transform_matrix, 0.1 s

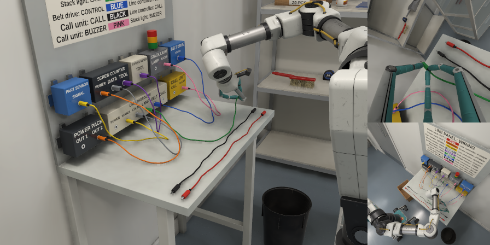R 577 -474 72, 10 -76 -64, -8 64 -77, 13, tips 0 -24 200, 7 1 197, -7 1 197. Base. Camera -56 759 584, 54 -73 -41, -81 -58 -4
matrix: -0.991 -0.083 0.105 0.577 -0.133 0.637 -0.759 -0.474 -0.004 -0.766 -0.643 0.072; gripper: 0.013; thumb: 0.000 -0.024 0.200; index: 0.007 0.001 0.197; middle: -0.007 0.001 0.197
base: 0.000 0.000 0.000

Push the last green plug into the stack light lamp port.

matrix: -0.947 -0.204 0.249 0.587 -0.322 0.610 -0.724 -0.451 -0.004 -0.766 -0.643 0.113; gripper: 0.010; index: -0.006 0.000 0.193; middle: 0.006 0.000 0.192
